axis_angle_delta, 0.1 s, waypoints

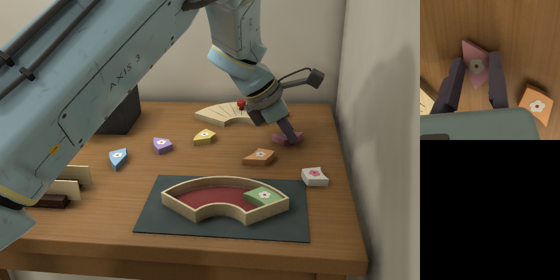R 632 -304 24, 10 -50 -86, -98 -19 0, 31. Camera -90 -276 403, 87 15 -47, 15 -99 -5

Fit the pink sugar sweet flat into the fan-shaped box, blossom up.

position: 0.0 0.0 1.0; rotation: 0.22 -0.54 -0.82 0.1; gripper: 2.8
